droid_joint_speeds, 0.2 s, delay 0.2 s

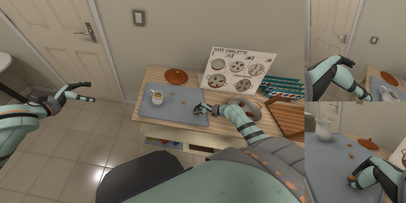R joints -23 44 17 107 90 -56 15, 325 -432 23, 7 45 -89, 99 -16 0, 6, tips 13 26 105, 13 53 105, 6 36 63. L joints 27 52 -18 133 63 -60 110, 452 107 286, 13 -88 -45, -99 -16 3, 81, tips 13 10 103, 18 -89 104, 3 -89 105. Torso joints 268. Base. Camera 115 -27 605, 54 -22 -81, -34 -94 3

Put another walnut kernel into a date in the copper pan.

[0.00, 0.00, 0.00, -0.01, 0.00, 0.00, 0.00, 1.00, 0.005, 0.029, -0.013, 0.005, -0.027, -0.012, 0.000, 0.000, -0.013, 0.00, 0.00, 0.00, -0.01, 0.00, 0.00, -0.01, 0.00, 0.000, 0.000, 0.000, 0.000, 0.000, 0.000, 0.000, 0.000, 0.000, 0.000, 0.000, 0.000, 0.00]
